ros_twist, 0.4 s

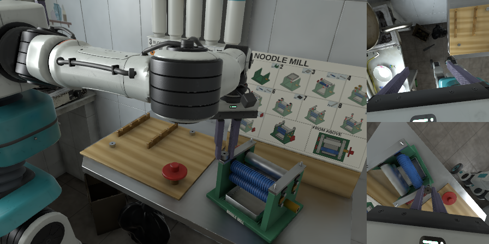R 318 -516 169, 0 0 -100, -58 82 0, 24. L 331 230 406, 0 0 -100, 0 -100 0, 128. Base. Camera -250 -695 578, 77 42 -47, 49 -87 2

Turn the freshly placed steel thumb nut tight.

right_twist: {linear: {x: 0.000, y: 0.000, z: 0.000}, angular: {x: 0.00, y: 0.00, z: 0.30}}
right_gripper: {position: 0.034}
left_twist: {linear: {x: 0.000, y: 0.000, z: 0.000}, angular: {x: 0.00, y: 0.00, z: 0.00}}
left_gripper: {position: 0.128}
cmd_vel: {linear: {x: 0.000, y: 0.000}, angular: {z: 0.000}}
